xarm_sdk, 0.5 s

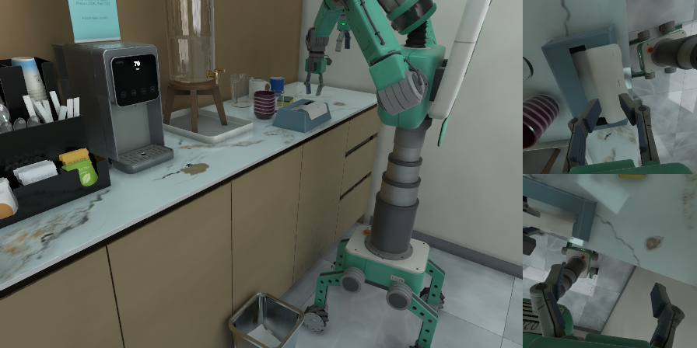R 374 -276 1138, 0 0 -100, 0 -100 0, 116. L 411 -56 988, 0 0 -100, -100 9 0, 31. Camera -145 1433 1334, 43 -80 -42, -88 -48 2
right.set_servo_cartesian([373.7, -275.7, 1138.0, -180.0, 0.1, 0.0])
right.set_gripper_position(850)
left.set_servo_cartesian([411.2, -56.4, 988.0, 180.0, 0.0, -95.0])
left.set_gripper_position(228)

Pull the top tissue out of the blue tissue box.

right.set_servo_cartesian([373.7, -275.7, 1137.9, -180.0, 0.0, 0.0])
left.set_servo_cartesian([412.2, -56.3, 944.5, 180.0, 0.0, -95.0])
